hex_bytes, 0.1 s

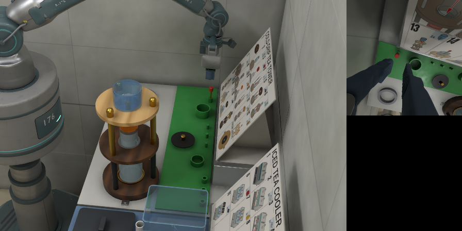R 156 1061 1561, -1 100 -1, -11 -1 -99, 28. Base. Camera 1213, 1 63 78, 100 -2 0

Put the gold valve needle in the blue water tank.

81A7C887D8027FA7D0B05800800800
